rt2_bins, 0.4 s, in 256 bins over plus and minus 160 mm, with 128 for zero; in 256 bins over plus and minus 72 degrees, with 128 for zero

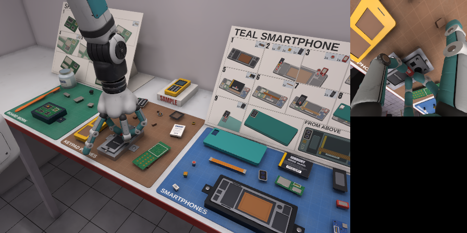R 449 -111 20, -2 -3 -100, -28 -96 4, 21, tips 0 -18 133, 106 -34 135, 11 15 133, -11 15 133, -106 -35 135. Camera -36 -399 472, 78 22 -58, 26 -96 -1

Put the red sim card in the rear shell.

0 128 128 128 128 128 128 222 128 126 129 128 128 128 129 130 129 127 130 129 128 128 128
